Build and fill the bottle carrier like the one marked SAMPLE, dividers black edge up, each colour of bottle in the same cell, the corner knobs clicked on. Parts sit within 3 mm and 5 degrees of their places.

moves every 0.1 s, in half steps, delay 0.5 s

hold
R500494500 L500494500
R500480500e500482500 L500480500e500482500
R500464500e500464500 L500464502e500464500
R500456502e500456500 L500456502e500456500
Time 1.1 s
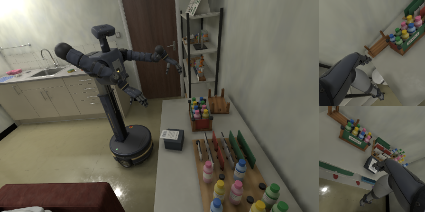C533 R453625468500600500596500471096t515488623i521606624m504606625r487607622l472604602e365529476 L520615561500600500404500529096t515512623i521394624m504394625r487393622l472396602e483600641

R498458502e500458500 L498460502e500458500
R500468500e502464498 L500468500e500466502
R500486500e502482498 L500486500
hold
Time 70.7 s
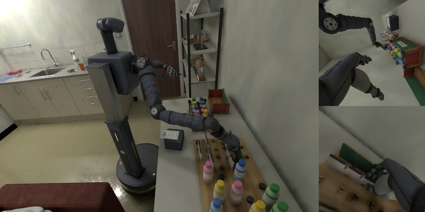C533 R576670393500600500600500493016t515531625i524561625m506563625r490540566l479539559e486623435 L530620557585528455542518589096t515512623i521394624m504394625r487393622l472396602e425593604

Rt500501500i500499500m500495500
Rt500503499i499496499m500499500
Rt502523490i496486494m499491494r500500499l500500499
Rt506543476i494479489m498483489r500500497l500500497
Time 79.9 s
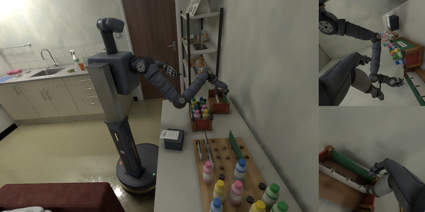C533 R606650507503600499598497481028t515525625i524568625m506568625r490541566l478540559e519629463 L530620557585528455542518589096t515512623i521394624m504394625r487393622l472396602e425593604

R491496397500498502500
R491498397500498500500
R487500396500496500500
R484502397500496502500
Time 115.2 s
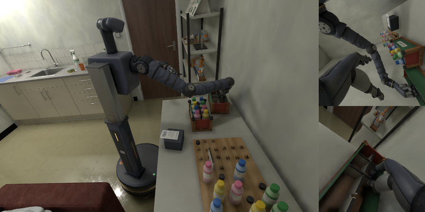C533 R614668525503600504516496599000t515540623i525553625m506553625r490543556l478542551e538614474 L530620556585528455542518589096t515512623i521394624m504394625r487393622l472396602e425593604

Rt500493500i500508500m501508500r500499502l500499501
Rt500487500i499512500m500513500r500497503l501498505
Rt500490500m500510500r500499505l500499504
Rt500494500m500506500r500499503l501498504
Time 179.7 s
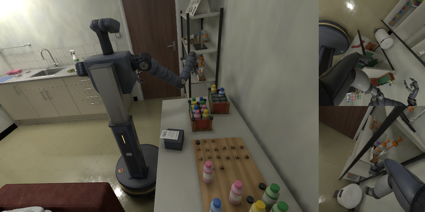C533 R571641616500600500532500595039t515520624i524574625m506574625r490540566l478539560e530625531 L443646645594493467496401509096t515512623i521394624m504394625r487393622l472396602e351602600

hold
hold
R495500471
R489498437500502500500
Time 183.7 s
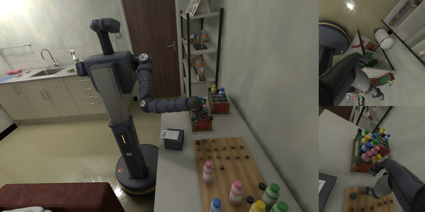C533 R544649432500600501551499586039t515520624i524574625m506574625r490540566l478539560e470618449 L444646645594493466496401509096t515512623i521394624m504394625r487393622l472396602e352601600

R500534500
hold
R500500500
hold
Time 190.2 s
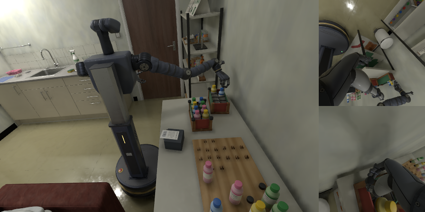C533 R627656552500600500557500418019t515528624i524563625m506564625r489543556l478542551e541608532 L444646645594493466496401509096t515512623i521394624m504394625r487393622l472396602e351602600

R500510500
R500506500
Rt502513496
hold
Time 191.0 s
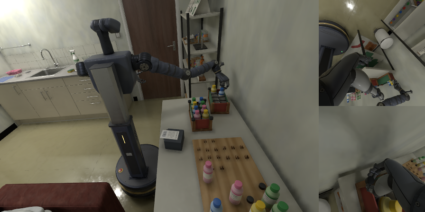C533 R626659553501600500557500418019t515528624i524563625m506564625r489543556l478542551e541609533 L444646645594493466496401509096t515512623i521394624m504394625r487393622l472396602e351602600

hold
hold
Rt501510498i499495499m500495498
Rt500503499i500498499m500498499
Rt500499500i500501500m500501500
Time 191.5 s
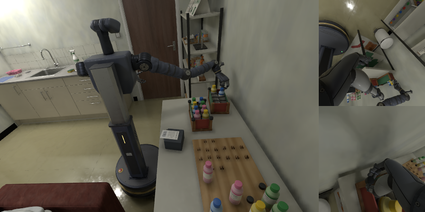C533 R626659552501600500557500418019t515528624i524563625m506564625r489543556l478542551e541609533 L444646645594493466496401509096t515512623i521394624m504394625r487393622l472396602e351602600

Rt500498500i500502500m500502500
Rt500497500i500504500m500504500
Rt500497500i500504500m500504500
hold
Rt500499500i500503500m500503500r500499502l501498502
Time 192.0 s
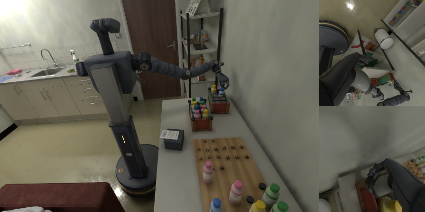C533 R626659552501600500557499418020t515528624i524563625m506564625r489543556l478542551e541609533 L444646645594493466496401509096t515512623i521394624m504394625r487393622l472396602e351602600

Rr500498506l500499503
R498492500500500502500i500502500r500499504l501498506
R498482502r500499503l500500504
R500476502r500500502
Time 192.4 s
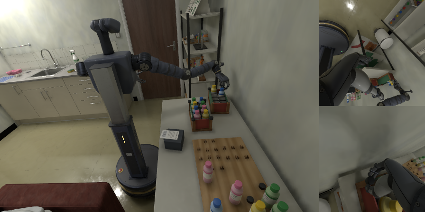C533 R626660553501600500557500418027t515525624i524567625m506567625r489543556l478542551e541609533 L444646645594493466496401509096t515512623i521394624m504394625r487393622l472396602e351602600

R500476498l500500502
R506484489r500500502
R512494482r500500502
R514502478r500500502l501500501
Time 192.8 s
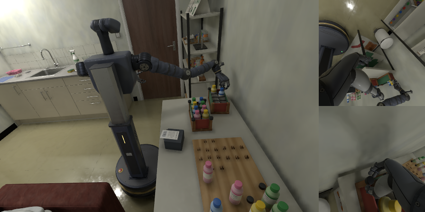C533 R626659553500600500557500418031t515524624i524570625m506570625r490541561l478540555e541609533 L444646645594493466496401509096t515512623i521394624m504394625r487393622l472396602e351602600

R514504478r500500502l501500501
R509508485
R503512496l500499501
R500520500r500499501
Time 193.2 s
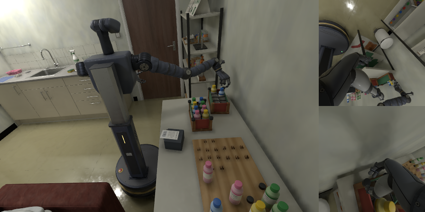C533 R627654551500600500557500418031t515524624i524570625m506570625r490541563l478540558e542608532 L444646645594493466496401509096t515512623i521394624m504394625r487393622l472396602e351602600

R498530500t500499501
R498540500t501499501
R500546502
R500546502
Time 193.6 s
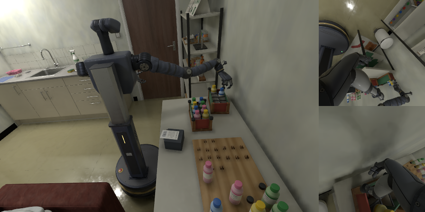C533 R630656548500600500557500418031t515524624i524570625m506570625r490541565l479539559e543606532 L444646645594493466496401509096t515512623i521394624m504394625r487393622l472396602e351602600

hold
Rt501498502
hold
R498544502
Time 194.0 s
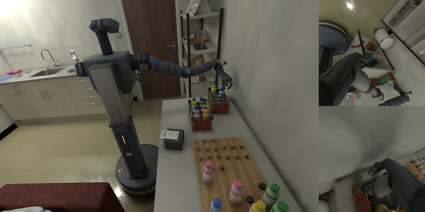C533 R630656548501600502557501418031t515524623i524570625m506570625r490540566l478539560e543605532 L443645644594493466495401509096t515512623i521394624m504394625r487393622l472396602e352601600

R498530502
R498512502
R500502500t501497501
R497494504t501497501
R490492510
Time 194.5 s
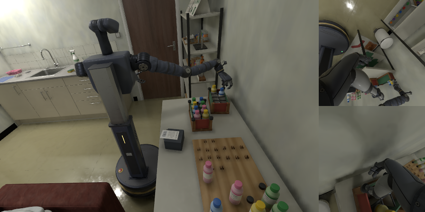C533 R630656548501600503557501418031t514524624i524570625m506570625r490540566l478539560e543605532 L443646644594493466495401509096t515512623i521394624m504394625r487393622l472396602e352602600

R485492517
R482496521t500501499
R486502522t499502499
R492514513
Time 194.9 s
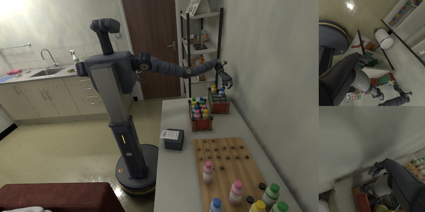C533 R630656548500600501557501418031t514524625i524570625m506570625r490540566l478539560e543606531 L444646645594493466496401509096t515512623i521394624m504394625r487393622l472396602e352602600

R497524504
R500524500
R500516500
R500508500
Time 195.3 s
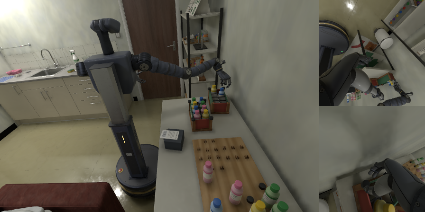C533 R627654551500600500557500418033t516522626i524570625m506570625r490540566l478539560e542608532 L444646645594493466496401509096t515512623i521394624m504394625r487393622l472396602e351602600

hold
hold
Rt500505499i500497500m500496500
Rt500506499i500496500
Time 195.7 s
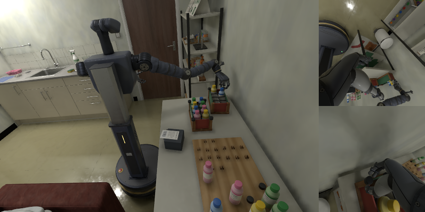C533 R626659553500600500557500418032t515523625i524570625m506570625r490540566l478539560e541609533 L444646645594493466496401509096t515512623i521394624m504394625r487393622l472396602e351602600

Rt500505500m500495500
Rt500503500i500496500m500495500
Rt500498500i500496500m500495500
Rm500501500
Rt500503499i499500500m500499499
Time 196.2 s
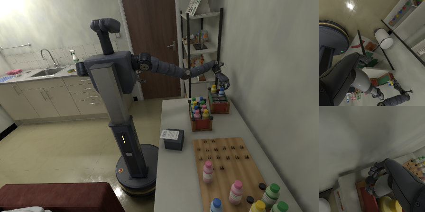C533 R626660553500600500557500418026t515527624i524568625m506567625r490540566l478539560e541609534 L444646645594493466496401509096t515512623i521394624m504394625r487393622l472396602e351602600

Rm500499499r500501498l501501498
hold
R498500500i500499500r500501498l501501498
Rt500502500r500500498l500500498
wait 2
R500498500
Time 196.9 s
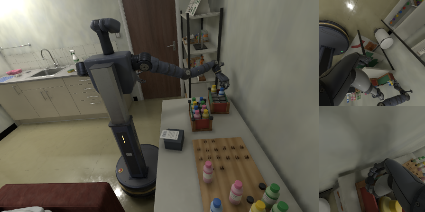C533 R626660553500600500557500418022t515528624i524566625m506565625r490541564l479539558e541609534 L444646645594493466496401509096t515512623i521394624m504394625r487393622l472396602e351602600

R500496500
R500492500
R500486500
R498482500
R498484500
R500490500t500503500m500498500
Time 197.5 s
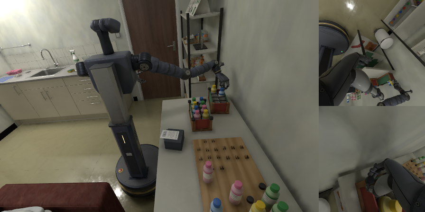C533 R626660553500600500557500418022t515528624i524566626m506565625r490541562l478539557e541609534 L444646645594493466496401509096t515512623i521394624m504394625r487393622l472396602e351602600

R500498500
Ri500497500m500498500r500500504l500500503
Rt500504500i500495500m500495500
Ri500495500m500500501
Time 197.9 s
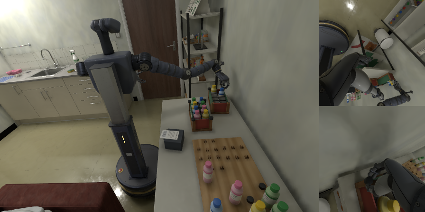C533 R626657553500600500557500418021t515528624i524565626m506565625r490541562l478539556e541609533 L444646645594493466496401509096t515512623i521394624m504394625r487393622l472396602e351602600

Rt500504500i500495500m500501500r500500501
Rt500504500i500495500m500501499
Ri500495500
R500494500t500494500i500505500m500501500
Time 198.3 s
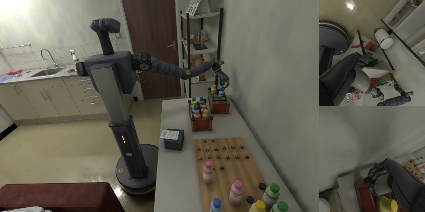C533 R626656553500600500557500418017t515531624i524564625m506563625r490540563l478539557e541609533 L444646645594493466496401509096t515512623i521394624m504394625r487393622l472396602e351602600

R499472496t500483500i500516498m500510500
R495444485t500483500i499519498m500511500
R488432457i500512500e506504444
R481434429500502500500t500496500
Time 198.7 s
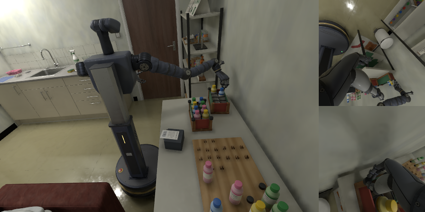C533 R626656553500600500557500418011t515535624i524559626m506563625r490540566l478539559e541609533 L444646645594493466496401509096t515512623i521394624m504394625r487393622l472396602e351602600

R474454410
R470478399500502502500i500499500
R469494395
R467500394500502502500
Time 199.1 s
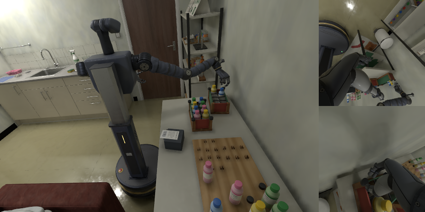C533 R625648550500600500557500418036t515522624i524573624m506572625r490540566l478539559e542609526 L444646645594493466496401509096t515512623i521394624m504394625r487393622l472396602e351601600

R465502394498504500500
R463502393498504500500e461530434
R462504395500504502500e461524436
R462504395500504502500e460522442
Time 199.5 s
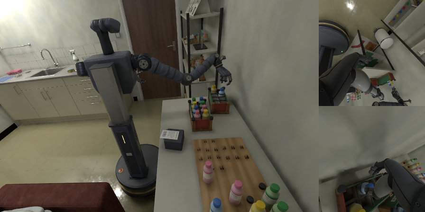C533 R620640530500600500556500417039t515520624i524575625m506574625r490540566l478539559e538616509 L444646645594493466496401509096t515512623i521394624m504394625r487393622l472396602e352601600

R462502397498504500500e457520447
R462502399498504500500e455518449
R460502399500504500500e456514451
R458502399500504500500e454512453
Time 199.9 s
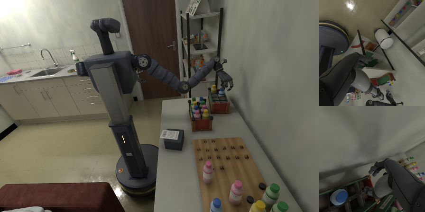C533 R613640510500600500555500416039t515520624i524574625m506574625r490540566l478539559e531622498 L444646645594493466496401509096t515512623i521394624m504394625r487393622l472396602e352602600

R458502399498506500500e453508455
R458502399498506500500e455506457
R455502400500506500500e455504459
R455500400500506500500
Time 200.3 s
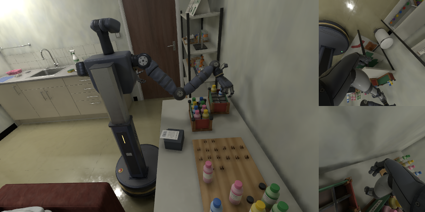C533 R605640487500600500552500415039t515520624i524574625m506574625r490540566l478539559e522626486 L444646645594493466496401509096t515512623i521394624m504394625r487393622l472396602e352601600

R453500402500506500500
R451502401500506500500
R451502401498506500500
R451502401498506502500
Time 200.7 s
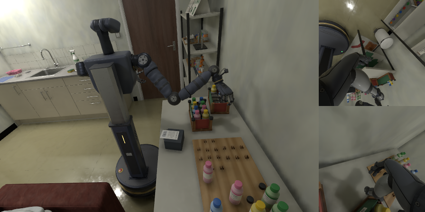C533 R595641461500600500549500413039t515520624i524574625m506574625r490540566l478539559e509629474 L444646645594493466496401509096t515512623i521394624m504394625r487393622l472396602e352602600

R451502403500506500500
R449502403500508500500
R447502403500508500500
R447500405498508500500
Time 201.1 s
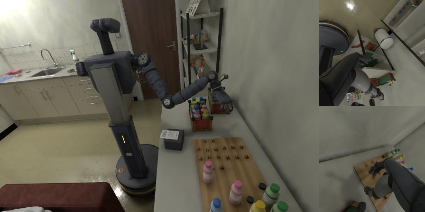C533 R586641442500600501545500411039t515520624i524574625m506574625r490540566l478539559e502629468 L444646645594493466496401509096t515512623i521394624m504394625r487393622l472396602e352601600

R447500405498508500500
R446502407500508500500
R444502406500508500500
R442502406498510500500
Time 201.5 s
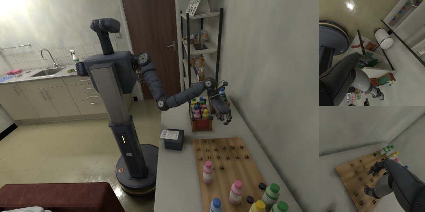C533 R575641420500600500541500409039t515520624i524574625m506574625r490540566l478539559e494627461 L444646645594493466496401509096t515512623i521394624m504394625r487393622l472396602e352601600

R442504406498510500500
R442506408500508500500
R441510410500508500500
R443514412498510500500
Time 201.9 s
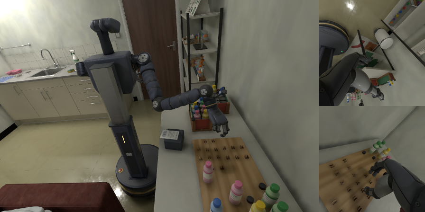C533 R563641399500600501535501406039t515520624i524574625m506574625r490540566l478539559e487623455 L444646645594493466496401509096t515512623i521394624m504394625r487393622l472396602e352601600

R454522430498508500500
R468526453498506500500
R484518479
hold
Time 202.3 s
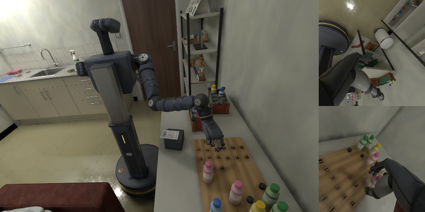C533 R550642378500600501529501404039t515520624i524574625m506574625r490540566l478539559e483617450 L444646645594493466496401509096t515512623i521394624m504394625r487393622l472396602e352601600

hold
R500500500
hold
R502504502t500505500i500495500m500495500
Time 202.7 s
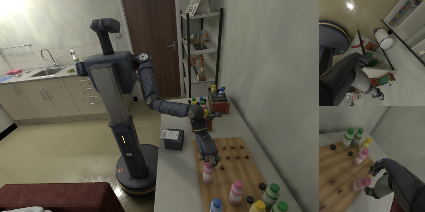C533 R540647362500600500523500403039t515520624i524574625m506574625r490540566l478539559e482611446 L444646645594493466496401509096t515512623i521394624m504394625r487393622l472396602e352601600

R501510504
R501522504t500505500i500495500
R502536502t500504500i500495500m500495500
R500536502t500504500i500495500
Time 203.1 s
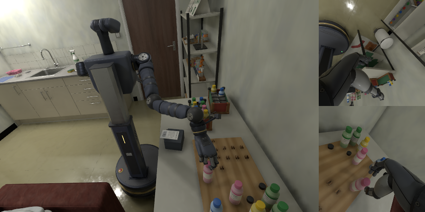C533 R540648362500600500523500403039t515520624i524574625m506574625r490540566l478539559e481612446 L444646645594493466496401509096t515512623i521394624m504394625r487393622l472396602e352601600

R500518500t500504500i500495500m500495500
R500504500t500504500i500495500m500495500
Rt500499500i499500500m500495500
Rt500507498i499497499m500498499r500500499
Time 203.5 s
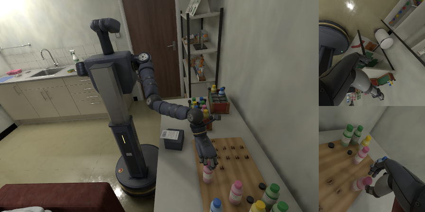C533 R540652363500600500523500403028t515525624i524568625m506569625r490540566l478539559e482613447 L444646645594493466496401509096t515512623i521394624m504394625r487393622l472396602e352601600

Rt501514496i499494498m500496498r500500497l501500498
Rt501518495i499493498m500495497
Rt501513497m500495498r500500497l501501497
Rt501513497m499494498r500500497
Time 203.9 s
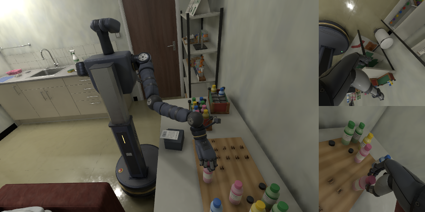C533 R540655363500600500523500403022t515527625i524564626m506565626r490540566l478539559e482614448 L444646645594493466496401509096t515512623i521394624m504394625r487393622l472396602e352601600

Rt501514497i499493498l501500498
Rt501514496r500500497l500500498
Rl500500498
Rt501515496i499492498m500493497r500501497l500500498
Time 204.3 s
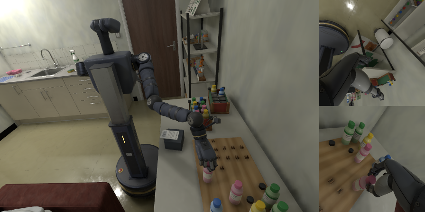C533 R540655363500600500523500403021t515529624i524564625m507565625r490540564l479540558e482614448 L444646645594493466496401509096t515512623i521394624m504394625r487393622l472396602e352601600

R503484505r500501497l500501498
R508458512500496500500l500501498
R521438530500490500500t501517495i499491497m500492497r500501498l500501498
R536432558500484500500t501518495l500501498
R549440578500478500500t501518494r500501499
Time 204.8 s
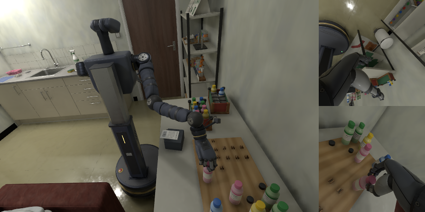C533 R540655363500600500523500403020t515529624i524564625m506565625r490540560l479540555e482614448 L444646645594493466496401509096t515512623i521394624m504394625r487393622l472396602e352601600

R553452585502476500500r500501499
R555462589502476500500
R556466592500474500500e516516513
R554468593502474500500
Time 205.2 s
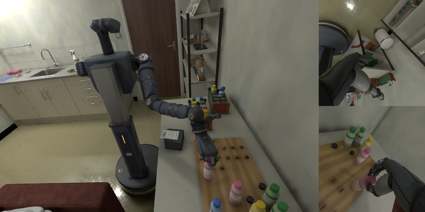C533 R543645368500600500528500404020t515529624i524564625m506564625r490542557l478541552e480614447 L444646644594493466496401509096t515512623i521394624m504394625r487393622l472396602e352601600

R555472596502474500500
R553474595500474500500
R552476595502474500500
R551478597502474500500
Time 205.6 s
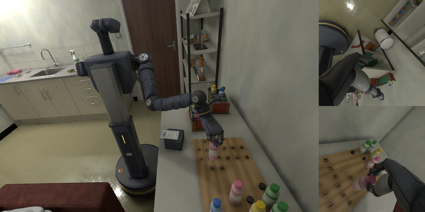C533 R553636384500600500542500409020t515529624i524564625m506565625r490542556l478542551e480616449 L444646645594493466496401509096t515512623i521394624m504394625r487393622l472396602e351601600

R549480599500472500500
R549480599500472500500
R547480598502474500500
R547482598502474498500
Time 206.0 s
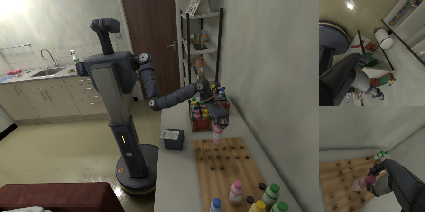C533 R565630405500600499559500419020t515529624i524564625m506565625r490542556l478542551e484619451 L444646645594493466496401509096t515512623i521394624m504394625r487393622l472396602e352601600

R545482600502474498500
R545482600500474500500
R543484599500474500500
R540484601502474500500
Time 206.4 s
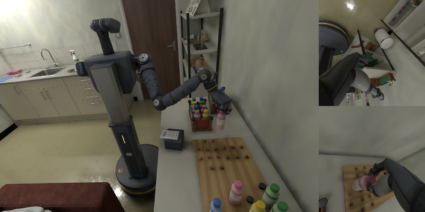C533 R576626427500600499575500433020t515529624i524564625m506565625r490542556l478542551e491620454 L444646645594493466496401509096t515512623i521394624m504394625r487393622l472396602e352601600

R540484603502474500500
R540484603500474500500
R538484603500474500500
R538484603500472498500
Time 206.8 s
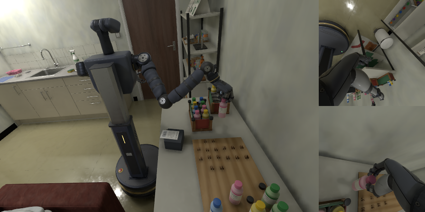C533 R587622452500600499588500452020t515529624i524564625m506565625r490542556l478542551e502619459 L444646645594493466496401509096t515512623i521394624m504394625r487393622l472396602e352601600

R536484602502472498500t502517495i498491497m500491496
R534482602502474500500
R534482604500474500500
R533484606500474500500
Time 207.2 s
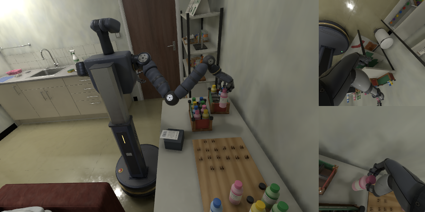C533 R595619472500600500595500468020t515529624i524564625m506565625r490542556l478542551e510618463 L444646645594493466496401509096t515512623i521394624m504394625r487393622l472396602e352601600

R531484605500474500500
R529484605502474498500
R529484605502474498500e544468539
R527492605500474498500e540466538
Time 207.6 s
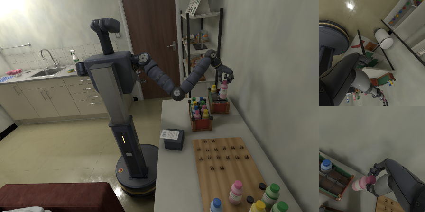C533 R604615498500600500600500490020t515529624i524564625m506564625r490542556l478542551e524614472 L444646645594493466496401509096t515512623i521394624m504394625r487393622l472396602e352601600

R525504604500474498500e535472541
R522530591502478500500e524486535
R517562570502484500500e509502520
R511572541500490498500
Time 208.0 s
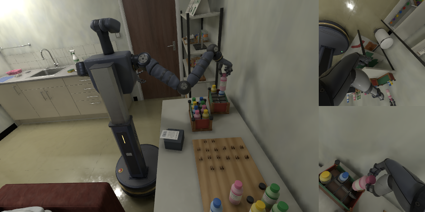C533 R610613518500600500600501508020t515529624i524564625m506564625r490542556l478542551e532610479 L444646645594493466496401509096t515512623i521394624m504394625r487393622l472396602e352601600

R503558515
R498540500
R496524497502500500500
R498514500
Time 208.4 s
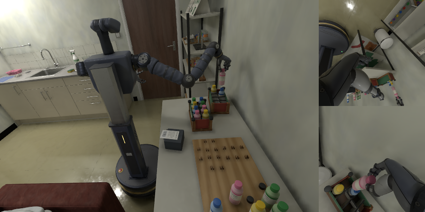C533 R617617543499600500596501528020t515529624i524564625m506564625r490542556l478542551e540604488 L444646645594493466496401509096t515512623i521394624m504394625r487393622l472396602e351602600

R500508500
R500504498
R498500498
hold
